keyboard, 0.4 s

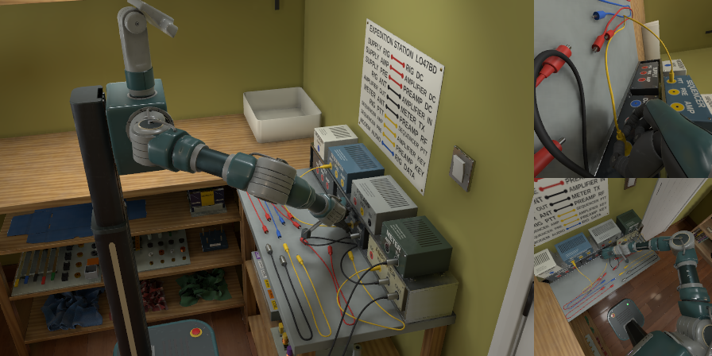R 243 993 1378, 61 76 22, -28 -5 96, 2, tips 21 34 107, 19 56 108, 6 46 63, -10 43 56, -22 42 51. Base. Camera 1031, -1 51 86, 100 1 0

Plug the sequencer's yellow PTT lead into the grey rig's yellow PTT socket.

> d3 r1 w2 q1 x2 thumb -1 -1 0
